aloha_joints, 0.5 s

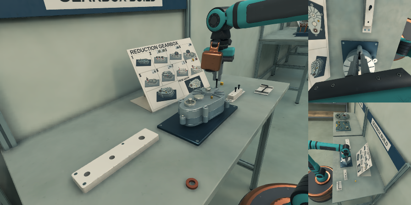R joints 11 -17 113 0 84 -114, 476 -81 134, 0 0 -100, -98 -22 0, 8. Camera 181 633 382, 62 -66 -42, -75 -65 -8
[0.192, -0.295, 1.973, -0.001, 1.459, -1.986, 0.08]

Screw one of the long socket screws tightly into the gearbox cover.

[0.194, -0.293, 2.022, -0.001, 1.408, -1.988, 0.00]
